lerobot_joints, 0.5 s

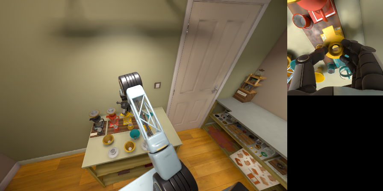R joints -2 53 -7 82 9 43 31, 848 -32 169, 4 1 -100, 77 -64 2, 47, tips 0 -34 176, 30 27 177, 0 36 179, -30 27 177. Torso joints 631. Base. Camera 18 163 999, 73 -38 -58, -46 -89 0
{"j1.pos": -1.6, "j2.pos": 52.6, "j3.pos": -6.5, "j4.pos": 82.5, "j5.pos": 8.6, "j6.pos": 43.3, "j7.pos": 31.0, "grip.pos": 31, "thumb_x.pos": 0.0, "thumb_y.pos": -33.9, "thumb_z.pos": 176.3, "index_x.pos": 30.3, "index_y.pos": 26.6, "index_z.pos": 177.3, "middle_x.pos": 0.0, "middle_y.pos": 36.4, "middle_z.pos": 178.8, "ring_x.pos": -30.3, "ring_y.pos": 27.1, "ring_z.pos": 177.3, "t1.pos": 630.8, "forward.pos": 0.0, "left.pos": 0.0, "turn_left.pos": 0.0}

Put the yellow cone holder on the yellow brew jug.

{"j1.pos": -1.6, "j2.pos": 52.6, "j3.pos": -6.5, "j4.pos": 82.5, "j5.pos": 8.6, "j6.pos": 43.3, "j7.pos": 31.0, "grip.pos": 42, "thumb_x.pos": 0.0, "thumb_y.pos": -44.2, "thumb_z.pos": 175.4, "index_x.pos": 30.3, "index_y.pos": 39.5, "index_z.pos": 177.4, "middle_x.pos": 0.0, "middle_y.pos": 44.7, "middle_z.pos": 178.0, "ring_x.pos": -30.3, "ring_y.pos": 39.0, "ring_z.pos": 177.3, "t1.pos": 630.8, "forward.pos": 0.1, "left.pos": 0.0, "turn_left.pos": 0.0}
